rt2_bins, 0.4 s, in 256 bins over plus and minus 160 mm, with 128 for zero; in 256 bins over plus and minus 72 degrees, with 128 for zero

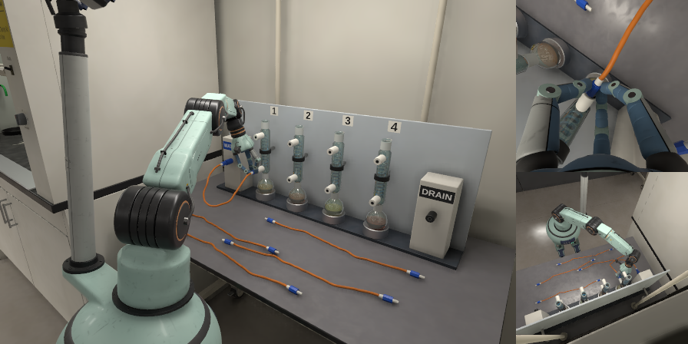R 601 288 154, 13 -27 -95, 0 96 -27, 6, tips 0 -24 145, 6 1 146, -3 1 146. Base. Camera -368 -545 629, 72 59 -35, 63 -78 -1

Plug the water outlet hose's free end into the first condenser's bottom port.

0 122 127 129 128 128 128 173 128 128 128 128 128 128 128 128 128 128 128 128
